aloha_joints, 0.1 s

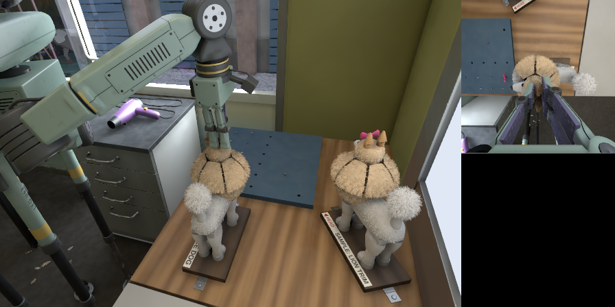R joints 75 113 -67 88 -66 111 45, 658 -207 296, 2 0 -100, -38 -92 -1, 13. Torso joints 620. Base. Camera 664 -747 631, 2 82 -57, 100 -7 -7
[1.314, 1.975, -1.164, 1.543, -1.148, 1.938, 0.789, 0.11, 0.620, 0.000, 0.000, 0.000]

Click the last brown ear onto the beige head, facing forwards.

[1.304, 1.984, -1.174, 1.531, -1.147, 1.951, 0.785, 0.19, 0.619, 0.000, 0.000, 0.000]
